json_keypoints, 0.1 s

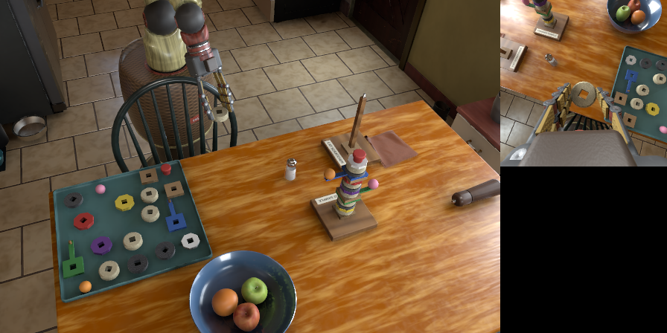R 519 -97 276, 42 1 -91, 4 -100 1, 54. Base. Camera 1381 -678 1130, -53 43 -73, 63 78 1
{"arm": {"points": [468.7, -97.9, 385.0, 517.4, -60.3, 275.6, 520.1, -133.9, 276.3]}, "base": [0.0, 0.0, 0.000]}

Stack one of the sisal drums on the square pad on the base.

{"arm": {"points": [492.9, -52.9, 399.6, 540.7, -17.9, 290.4, 544.8, -81.9, 290.5]}}
